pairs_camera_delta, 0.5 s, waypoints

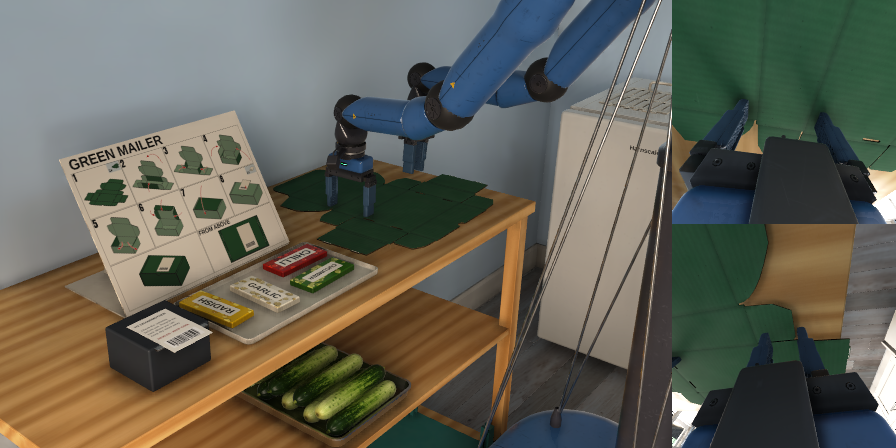R 195 -144 2095, -7 95 31, 61 -20 77, 36. L 33 -44 1929, 0 92 39, 79 24 -56, 94. Base. Camera 731, 0 -92 -39

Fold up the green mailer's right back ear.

R: position x=-4 y=+4 z=+6 rotation rx=+0.0 ry=-0.1 rz=+0.2 | L: position x=+1 y=+10 z=+3 rotation rx=-0.1 ry=-0.2 rz=-0.1 | base forward=+0 left=-1 turn_left=+0.0
